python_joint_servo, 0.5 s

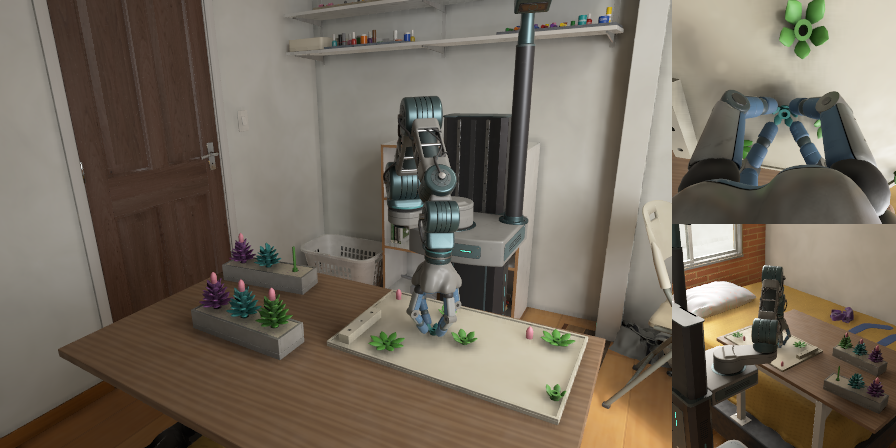R joints 31 -70 34 107 3 38 -22, 517 143 36, 4 -2 -100, 53 85 0, 31, tips 0 -25 157, 23 0 158, 0 25 158, -26 0 157. Torso joints 586. Base. Camera 1450 539 601, -78 -55 -30, -57 82 -4
arm.servo_j([0.549, -1.220, 0.590, 1.865, 0.057, 0.667, -0.381])
arm.gripper.move(0.031)
arm.move_thumb(0.000, -0.025, 0.157)
arm.move_index(0.023, 0.000, 0.158)
arm.move_middle(0.000, 0.025, 0.158)
arm.move_ring(-0.026, 0.000, 0.157)
torso.move(0.586)
base.move(0.000, 0.000, 0.000)

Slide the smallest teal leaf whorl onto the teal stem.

arm.servo_j([0.631, -1.214, 0.399, 1.937, 0.058, 0.784, -0.442])
arm.gripper.move(0.017)
arm.move_thumb(0.000, -0.024, 0.157)
arm.move_index(0.021, 0.000, 0.157)
arm.move_middle(0.000, 0.023, 0.156)
arm.move_ring(-0.024, 0.000, 0.156)
